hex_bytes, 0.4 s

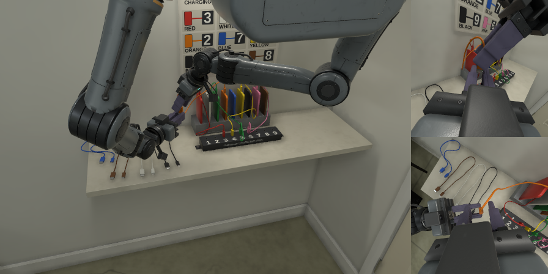R -83 518 971, -44 86 25, 50 0 87, 40. L -88 556 961, 49 -1 87, 87 -1 -49, 15. Base. Camera 1514, 1 56 83, 100 -1 0

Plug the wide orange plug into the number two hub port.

80080180080F8017E9FF1800800800800800800FFE800800800
